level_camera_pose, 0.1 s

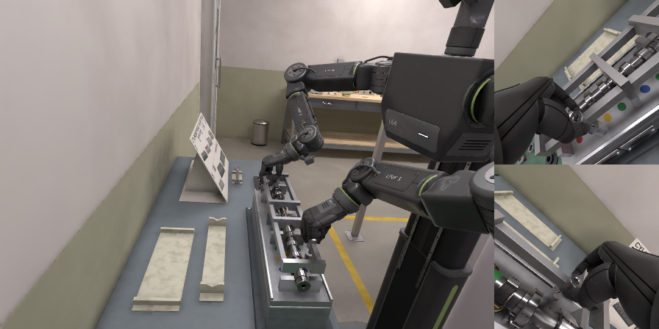R 101 423 847, -17 99 0, -98 -17 -5, 7, tips 14 26 104, 14 53 105, 6 38 52, -8 36 47, -18 35 43. L 193 423 558, 1 100 0, 100 -1 5, 7, tips 13 -26 104, 13 -53 105, 5 -37 53, -9 -36 47, -18 -35 42. Base. Camera 1454, 3 40 92, 100 -8 0
R525606462483599500402483495007t500500500i500500500m500500500r500500500l500500500 L548606389501600500600499505007t500500500i500500500m500500500r500500500l500500500 B500500500

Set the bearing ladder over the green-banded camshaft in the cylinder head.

R525610462482598499402482495000t504526489i504473487 L548610390501600500600499505000t505470486i505526488
